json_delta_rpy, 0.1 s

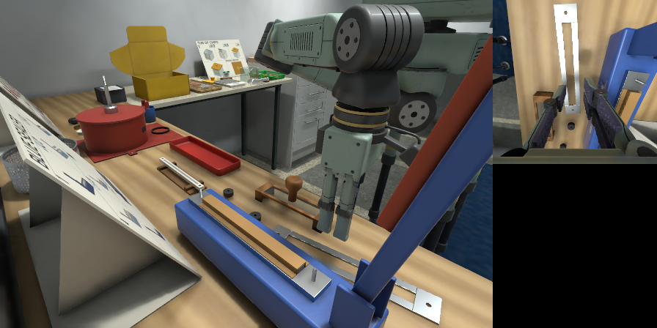R 661 106 902, 0 0 -100, 98 18 0, 31. Base. Camera 979 268 1161, -57 -69 -46, -77 64 0

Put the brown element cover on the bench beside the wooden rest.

{"arm": {"position": {"x": 16.6, "y": -13.4, "z": 10.8}, "rotation": {"roll": 0.1, "pitch": 0.0, "yaw": -1.3}}}
